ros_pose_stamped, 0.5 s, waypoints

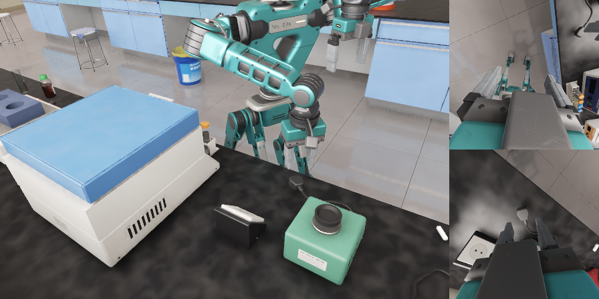R 526 -248 942, -7 5 -100, 27 96 3, 49. L 409 -21 1121, 0 0 -100, 0 -100 0, 94. Camera 1050 -678 1457, -75 32 -58, 43 90 -6
right_pose: {position: {x: 0.5264, y: -0.2484, z: 0.9418}, orientation: {x: -0.135, y: -0.990, z: -0.018, w: 0.040}}
right_gripper: {position: 0.0488}
left_pose: {position: {x: 0.4093, y: -0.0208, z: 1.1207}, orientation: {x: 1.000, y: 0.000, z: 0.000, w: 0.000}}
left_gripper: {position: 0.0940}

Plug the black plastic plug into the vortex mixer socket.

right_pose: {position: {x: 0.5209, y: -0.2473, z: 0.8682}, orientation: {x: -0.119, y: -0.993, z: -0.005, w: 0.013}}
left_pose: {position: {x: 0.4094, y: -0.0207, z: 1.1207}, orientation: {x: 1.000, y: 0.000, z: 0.000, w: 0.000}}
